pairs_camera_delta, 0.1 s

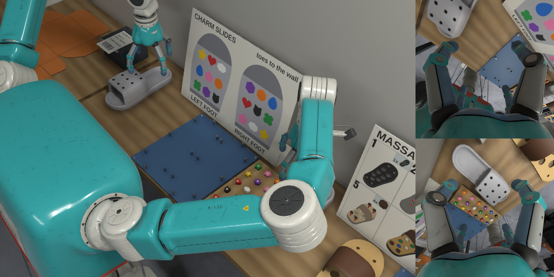R 219 58 1142, 0 69 72, -78 46 -43, 112, tips 0 -63 123, 63 0 123, 0 63 123, -63 0 123. L -159 -216 1373, 1 69 73, 78 -45 42, 112, tips 0 63 123, 62 0 123, 0 -62 123, -62 0 123. Base. Camera 1075, -1 -69 -73

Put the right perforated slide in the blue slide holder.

R: position x=-2 y=+8 z=+3 rotation rx=-0.1 ry=-6.2 rz=-6.5 grip=+1 index index_x=+0 index_y=+0 index_z=+0 middle middle_x=+0 middle_y=+0 middle_z=+0 ring ring_x=+0 ring_y=+0 ring_z=+0 | L: position x=-10 y=-1 z=+14 rotation rx=+0.4 ry=-6.5 rz=-6.9 grip=+1 thumb thumb_x=+0 thumb_y=+0 thumb_z=+0 index index_x=+1 index_y=+0 index_z=+0 middle middle_x=+0 middle_y=-1 middle_z=+0 ring ring_x=-1 ring_y=+0 ring_z=+0 | base forward=+0 left=+0 turn_left=+0.0
